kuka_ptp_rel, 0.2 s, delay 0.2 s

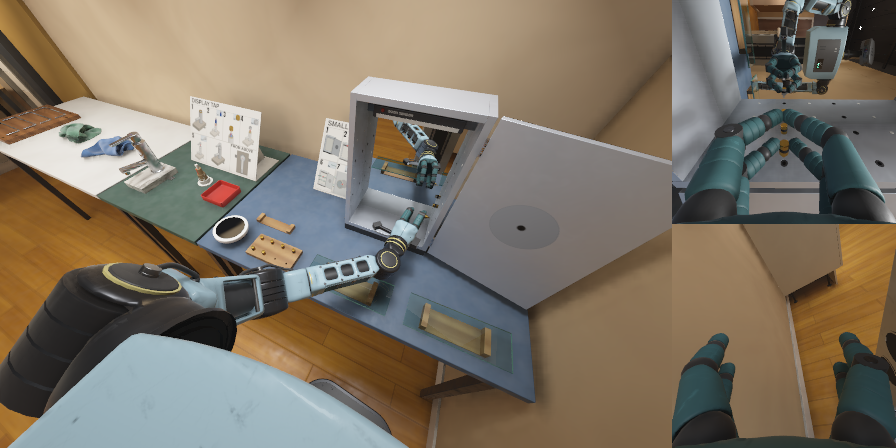R joints -10 5 -34 34 18 -87 -51, -76 -239 616, -89 -22 -40, -1 89 -46, 112, tips 19 -66 131, 19 66 131, -19 66 131, -19 -66 131. L joints 27 11 -51 70 106 37 104, 663 61 965, 100 -9 0, 0 0 100, 0, tips 19 5 130, 19 -8 131, -19 -11 132, -19 13 131. Torso joints 781. Base. Camera 119 39 1478, 56 33 -76, 50 -87 0

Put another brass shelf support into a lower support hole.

R: PTP_REL {A1 0.03, A2 -0.03, A3 0.00, A4 -0.08, A5 -0.01, A6 0.03, A7 0.00}
L: PTP_REL {A1 0.53, A2 -1.25, A3 -0.31, A4 -1.26, A5 -0.34, A6 0.34, A7 0.09}
